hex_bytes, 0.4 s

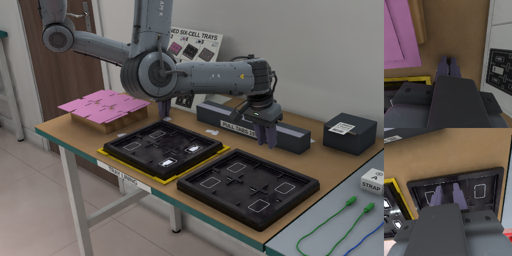R 167 632 1231, 15 98 14, 71 0 -71, 24. L -150 717 1669, -12 97 20, 84 0 54, 8. Base. Camera 732, -3 42 90, 100 7 0

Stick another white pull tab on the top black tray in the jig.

800800800800800800BD77FC7FE7DF7FE9A47FFEC8800800800
